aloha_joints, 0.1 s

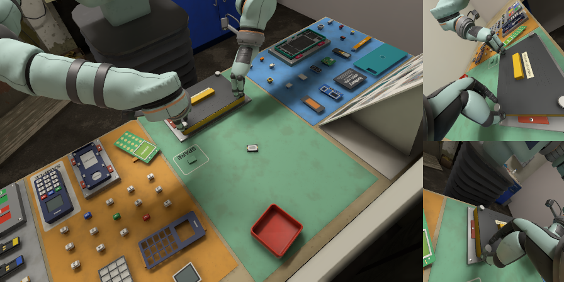R joints 77 38 -76 71 146 -93 -68, 477 -86 44, 0 -1 -100, -73 69 -1, 12, tips 14 22 104, 13 56 105, 5 37 55. L joints 76 56 -86 109 71 -42 38, 476 89 43, -1 1 -100, -59 81 1, 12, tips 13 -22 104, 13 -56 105, 6 -37 55. Torso joints 240. Base. Camera 866 -229 500, -53 29 -80, 57 81 -9
[1.324, 0.985, -1.501, 1.897, 1.238, -0.734, 0.665, 0.14, 0.013, -0.022, 0.104, 0.013, -0.056, 0.105, 0.006, -0.037, 0.055, 1.339, 0.666, -1.331, 1.241, 2.552, -1.626, -1.193, 0.15, 0.014, 0.022, 0.104, 0.013, 0.056, 0.105, 0.005, 0.037, 0.055, 0.240, 0.000, 0.000, 0.000]

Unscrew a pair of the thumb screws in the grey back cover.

[1.337, 0.962, -1.492, 1.747, 1.805, -0.698, -0.176, 0.17, 0.013, -0.021, 0.104, 0.013, -0.057, 0.105, 0.006, -0.036, 0.061, 1.287, 0.786, -1.324, 1.415, 2.398, -1.287, -0.977, 0.17, 0.013, 0.020, 0.104, 0.013, 0.057, 0.105, 0.005, 0.037, 0.060, 0.242, 0.000, 0.000, 0.000]
